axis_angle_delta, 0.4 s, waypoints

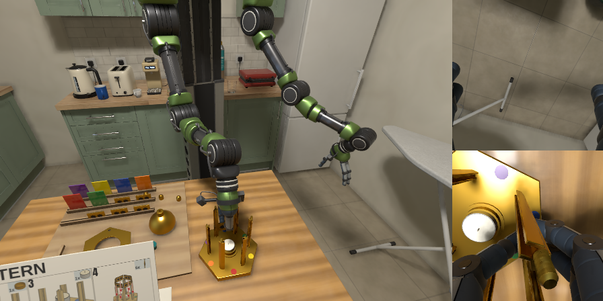R 669 -227 937, -11 3 -99, -96 26 11, 0, tips 0 -7 145, 12 7 146, -12 7 146. L 568 399 839, 0 0 -100, -100 0 0, 126, tips 0 75 145, 12 -74 147, -12 -74 147. Base. Camera 1056 -428 1484, -75 38 -54, 45 89 1

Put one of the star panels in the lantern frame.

right position: 0.0 0.0 -2.1; rotation: 0.20 -0.98 0.07 0.7; thumb: 0.0 1.4 -0.6; index: 0.0 -1.2 -0.6; middle: 0.0 -1.2 -0.6
left position: 0.0 0.0 0.0; rotation: 0.82 -0.58 0.00 0.1
base: 0.0 0.0 0.0
